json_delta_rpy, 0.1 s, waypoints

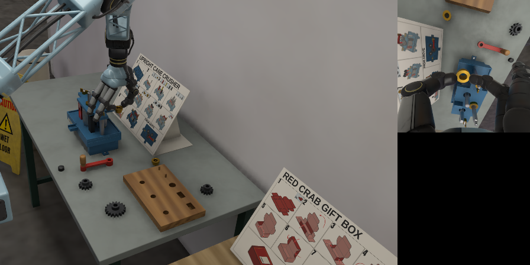R 658 421 202, 1 1 -100, -99 -15 -1, 24, tips 0 -26 158, 30 111 168, 0 21 161, -30 102 173. Base. Camera 86 -879 973, 51 69 -52, 83 -54 10

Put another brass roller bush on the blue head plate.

{"arm": {"position": {"x": -9.0, "y": 48.7, "z": 26.8}, "rotation": {"roll": -0.5, "pitch": -0.2, "yaw": 2.7}, "grip": 0.06, "thumb": {"thumb_x": 0.0, "thumb_y": 9.1, "thumb_z": -5.0}, "index": {"index_x": 0.0, "index_y": -5.8, "index_z": 3.2}, "middle": {"middle_x": 0.0, "middle_y": -14.4, "middle_z": -7.7}, "ring": {"ring_x": 0.0, "ring_y": -5.1, "ring_z": 2.5}}, "base": {"forward": 0.1, "left": 0.0, "turn_left": 0.0}}
